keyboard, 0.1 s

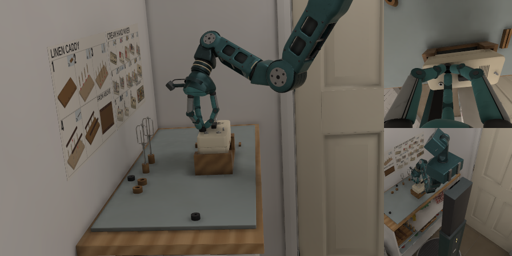R 2 375 1484, 0 100 1, 70 -1 71, 11, tips 0 -14 153, 12 7 152, -12 7 153. Base. Camera 527, -2 25 97, 100 8 0

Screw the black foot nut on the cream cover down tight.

> d1 f2 s1 e12 x1
